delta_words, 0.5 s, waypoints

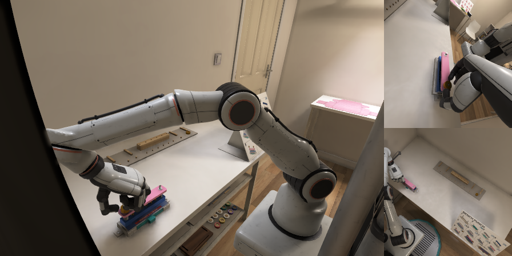R -169 528 535, -1 100 -1, 90 1 44, 18, tips 24 38 154, 24 95 156, 8 61 105, -14 57 94, -30 55 85. Base. Camera 1406, 3 41 91, 100 -7 0

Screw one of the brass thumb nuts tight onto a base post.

R right 1 up 1 away 2 tipaway 1 ccw 56 open 1t499499500i500500500m500500500l500500500 B500500500
